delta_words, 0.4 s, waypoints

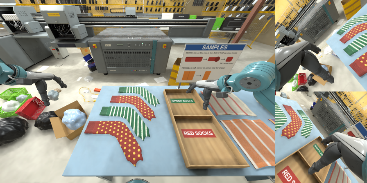R 299 342 323, 0 100 0, -26 0 96, 96, tips 15 -12 123, 21 106 124, 4 106 125. L -376 291 307, 0 100 0, 0 0 -100, 96, tips 15 12 123, 21 -106 124, 4 -106 125. Base. Head 0 42. Camera 1384, 0 67 74, 100 0 0

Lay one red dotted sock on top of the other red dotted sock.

R left 36 down 3 away 9 ccw 3 close 22t500516501i500483501m500484500 L right 36 down 19 away 41 close 22t500484501i500517501m500516500 B500500500 E501499
